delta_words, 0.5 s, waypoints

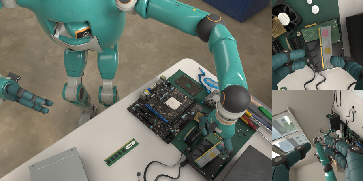R -252 561 384, 92 8 -38, 4 95 30, 26, tips 0 -22 146, 12 21 147, -12 21 147. L 253 752 370, -1 100 0, 44 0 -90, 44, tips 0 31 130, 12 -30 130, -12 -30 130. Camera 835, 0 79 61, 100 0 0

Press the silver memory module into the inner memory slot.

R left 18 down 73 away 36 tipnear 11 ccw 9 tipleft 16 open 1t500500500i500500500m500500500 L right 9 down 7 near 21 ccw 9 close 1t500500500i500500500m500500500
